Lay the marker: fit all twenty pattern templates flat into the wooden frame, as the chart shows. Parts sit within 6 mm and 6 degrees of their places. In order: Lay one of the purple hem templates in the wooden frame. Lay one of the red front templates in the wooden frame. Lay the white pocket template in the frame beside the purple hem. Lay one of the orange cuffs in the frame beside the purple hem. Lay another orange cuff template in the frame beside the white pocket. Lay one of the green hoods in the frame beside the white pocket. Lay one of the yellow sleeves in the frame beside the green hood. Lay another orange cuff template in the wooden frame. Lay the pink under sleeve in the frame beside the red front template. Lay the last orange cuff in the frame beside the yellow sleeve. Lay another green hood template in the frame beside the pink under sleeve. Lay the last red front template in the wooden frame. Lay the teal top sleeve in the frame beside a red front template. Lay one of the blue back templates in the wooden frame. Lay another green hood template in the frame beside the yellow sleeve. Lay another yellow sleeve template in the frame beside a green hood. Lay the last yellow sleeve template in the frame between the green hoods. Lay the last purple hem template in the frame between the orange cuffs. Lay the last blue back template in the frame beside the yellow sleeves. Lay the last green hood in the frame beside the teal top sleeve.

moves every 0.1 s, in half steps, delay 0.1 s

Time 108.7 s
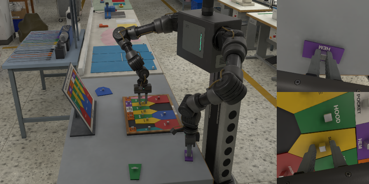C525 R504736707500600500400500491031e471634749 L559738569500600500511500599012e588630529

R500480500 L500480500
R498460502 L498460502
R488452510500506500500 L488446514500498500500
R476462522500514500500 L473448530
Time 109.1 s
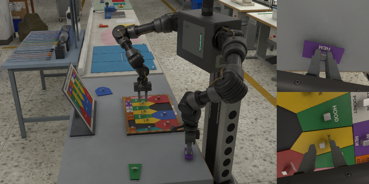C525 R503730707500600500400500492031e470630750 L558732569500600500511500599012e588627528

R453478539500526500500 L449458553500496500500e422482527
R435492555500536500500 L431474573500494498500e391492544
R417500567500544500500 L414488591498492498500
R413502571500546500500 L408496598500492500500
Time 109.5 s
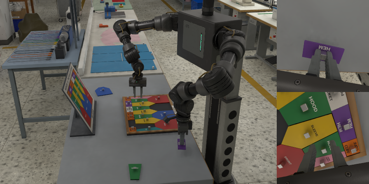C525 R492727717500600500401500514031e472624765 L546726582500600500507500600012e570625536

R413500573500548500500 L408500598500494500500
R413498573500548500500 L408500600500494502500
R413498573500548500500e525480560 L408500598500492502500e396506596
R411500572500548500500e521482546 L408500598500492500500
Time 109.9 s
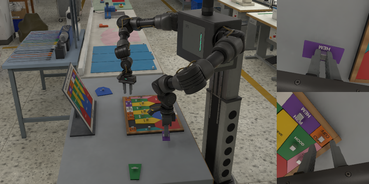C525 R475727730500600500410500544031e478621779 L528726601500600500502500600012e548628552

R411500574500550500500 L406498598500492500500
R411500572500548502500 L406498598500492500500
R413498572500548502500 L406498600500492502500
R413498573500548502500 L408500598500494502500
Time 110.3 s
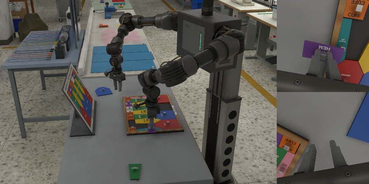C525 R457727745500600500430500571031e481619786 L510726621501600500497500600012e533629573

R413498571500548500500 L410500598500494502500
R413502571502546500500 L410502596500492502500
R423508563502542500500 L423504585
R433512555500536502500 L437510567500494502500
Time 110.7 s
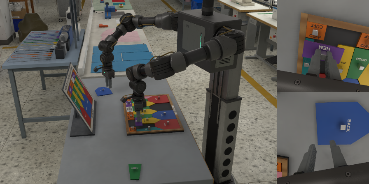C525 R440728759501600500455500589031e481621785 L493726639500600500492500600012e524630595

R451514539500528502500 L459526541
R468512525502518502500 L478538522
R484508512502510500500 L492532506
L498514500
